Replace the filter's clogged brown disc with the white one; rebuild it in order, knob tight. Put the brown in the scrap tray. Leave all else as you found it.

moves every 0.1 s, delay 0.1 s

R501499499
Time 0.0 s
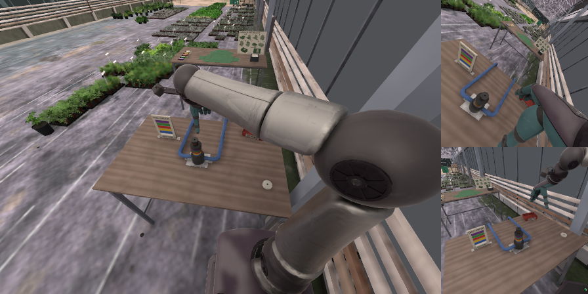C548 R481591369500600500509500600096t515488623i521606624m504606625r487607622l472604602e540530275

B502503500
B509512500
B517524500
B525536500
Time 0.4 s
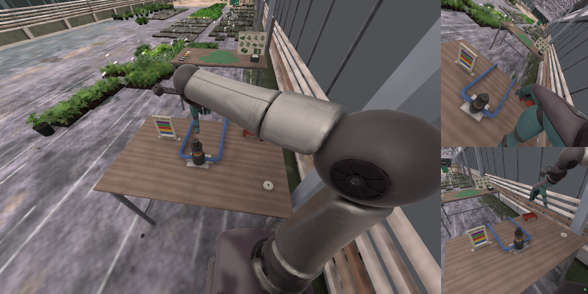C548 R480591369500600500509500600096t515488623i521606624m504606625r487607622l472604602e540530275

B531544500
B535548501
R500500500 B535548501
B533546500
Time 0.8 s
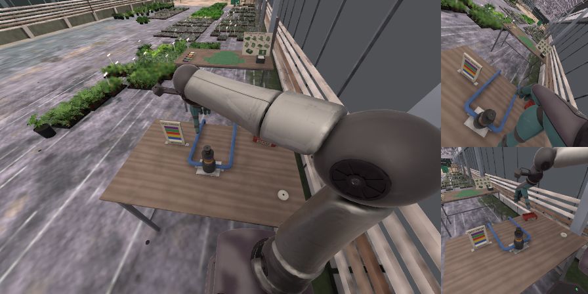C548 R481591369500600500509500600096t515488623i521606624m504606625r487607622l472604602e543530273

B529540500
B523532500
B515521500
B506509500
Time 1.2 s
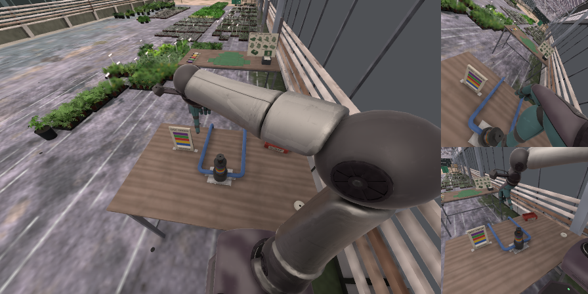C548 R481592368500600499509501600096t515488623i521606624m504606625r487607622l472604602e542530273

hold
hold
hold
hold
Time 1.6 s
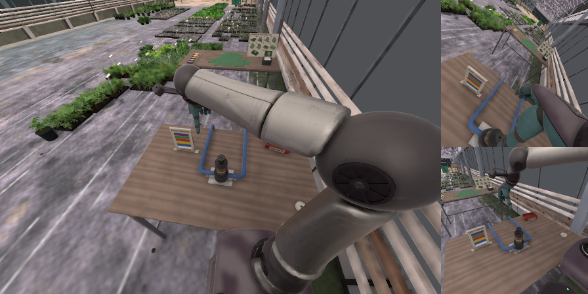C548 R481591368500600500509500600096t515488623i521606624m504606625r487607622l472604602e540530275

hold
hold
hold
hold
Ri499500500m500495500r500499500
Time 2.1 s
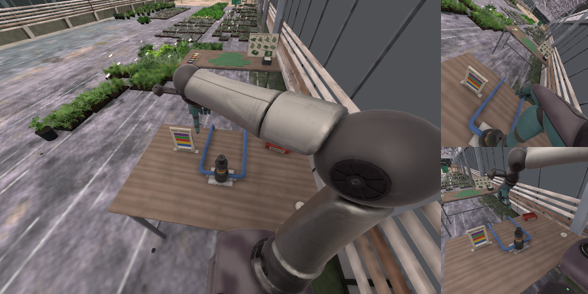C548 R481591369500600500509500600096t515488623i521606624m504606625r487607622l472604602e540530275

Ri497500500m500471496r500482501l500495503
Ri495500500m501446477r501452490l503467506
Ri495500500m502447460r502437461l507440489
Rm502468455r502456449l507442460
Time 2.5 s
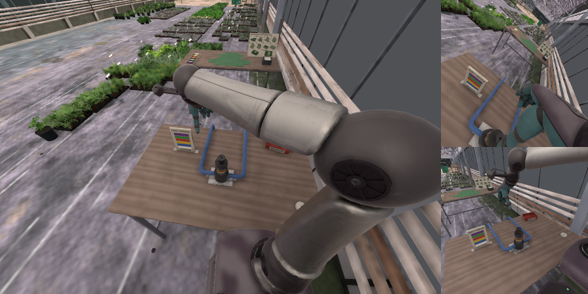C548 R481591369500600500509500600081t515488623i517605624m505563613r488572618l474583609e540530275

Rr501482459l502470454
Rm500499489r501497483l500494469
Rm500499496r501499496l501501489
Rr500500495l501500496
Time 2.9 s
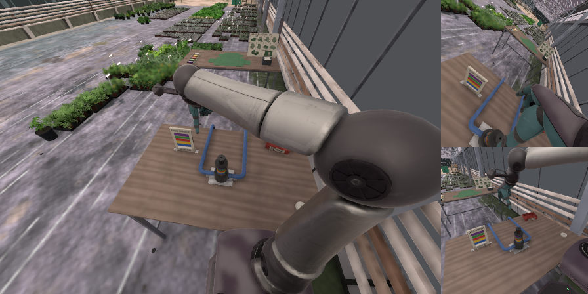C548 R481591369500600500509500600072t515488623i515605624m506544576r490540570l478539562e540530275

Rr500501496
Rr500500498
Rt500501501i500498501r500500499
R503503498500498500500t500512502i500483502
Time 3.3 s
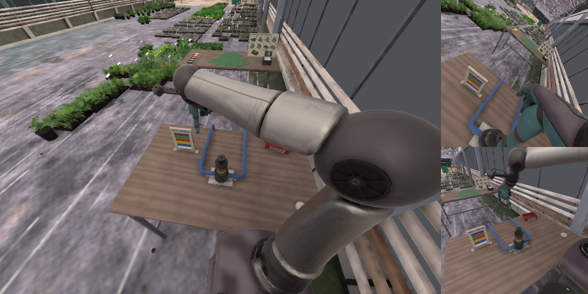C548 R481591369500600500509500600071t515488623i515605624m506543574r490540567l479539560e540530275

R505509498500495500500t500512501
R510519497500490500500t500513501i500487500
R516530495500485500500t500508500i500498499
R521539494500480500500i500499500
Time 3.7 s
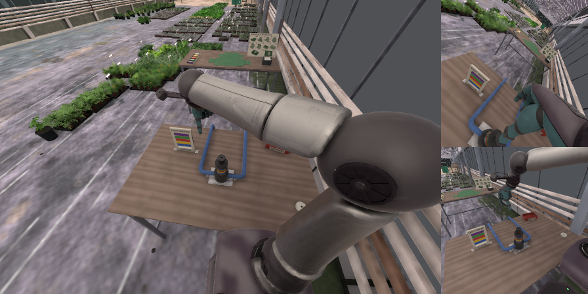C548 R482595368500600500502500600049t515502627i515588625m506543574r490540566l479539560e541530274

R524546493500477501500t500502498
R525548493501476501500t500499500i500494500
R525550493500475501500t500508501i501486500m500500497r500500497l500501498
R525550493501475500500t500504500i500497500m500501500r500500499l500501500
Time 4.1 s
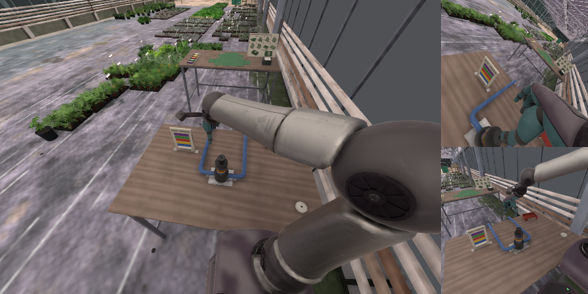C548 R489610366500600499477501597045t515504625i515585625m506543574r490540566l479539560e543529270

R525550494500474500500t500501499i500506500r500500501
R526549494501475500500t500497499m500500502l500500501
R525547494501476501500r500500501
R522541494501479501500
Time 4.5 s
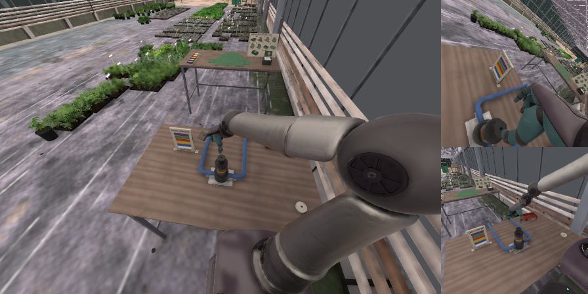C548 R497626365500600499451501587044t515506624i515587626m506544574r490540566l478540559e547530273

R517531495501483501500
R511520497501489500500
hold
hold
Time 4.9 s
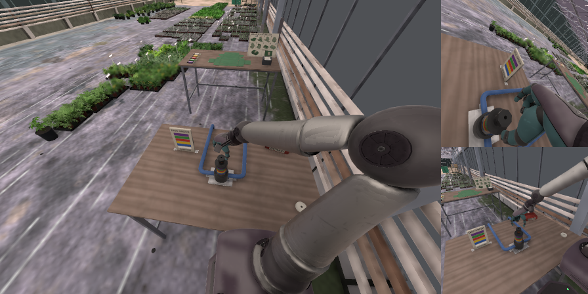C548 R501636363500600500436500577045t515506624i515588625m506543574r490540566l478540559e557533281

R501500498500499500500
hold
hold
hold
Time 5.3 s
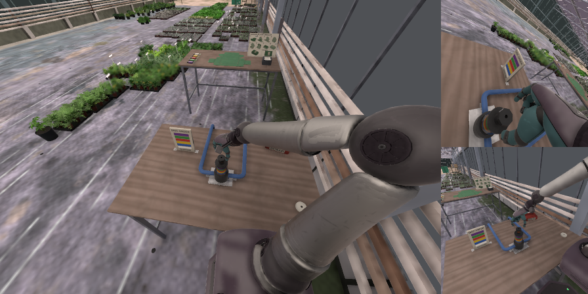C548 R502637363500600500435500576045t515506624i515588625m506543574r490540566l478540559e558533282

hold
hold
R501499498
R502499498
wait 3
R500501498t500502500i500499500
R501508498t500506500i500495500
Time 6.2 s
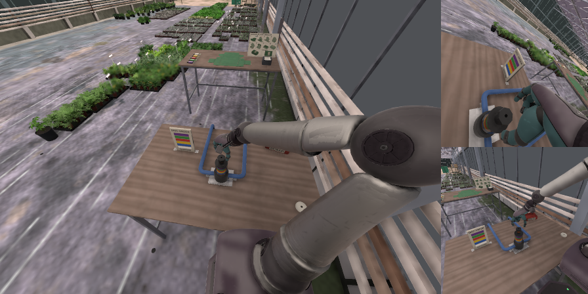C548 R502637363500600500435500576045t515506624i515588625m506543574r490540566l478540559e558533282

R501516498
R501522498t500505500i500495500
R501524498t500504500i500495500
R501518498
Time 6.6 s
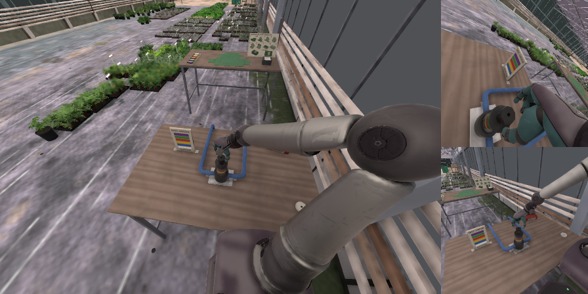C548 R502640363500600500435500576038t515511624i515583625m506543574r490540566l478540559e559534285

Rt501512499i501487499m500500497r500501498l501500498
R501503499t500503500i500495500m500500499r500500499l501499500
Rt501511499i501488498m500500497r500500498l501500498
Rt501517497i502482496m500500497r500500497l500500497
